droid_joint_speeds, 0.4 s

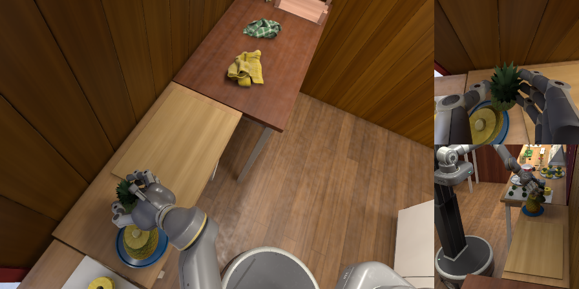R joints -77 82 -78 118 125 54 4, 718 169 246, 79 7 -61, 9 -100 0, 58, tips 0 -45 176, 30 31 178, 0 37 178, -30 28 178. Torso joints 937. Camera 458 226 952, 23 -43 -87, -76 -64 12

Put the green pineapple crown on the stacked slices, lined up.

[-0.06, -0.03, -0.01, 0.03, -0.02, -0.05, 0.05, 0.71, 0.000, 0.000, 0.000, 0.000, 0.000, 0.000, 0.000, 0.000, 0.000, 0.000, 0.000, 0.000, 0.000]
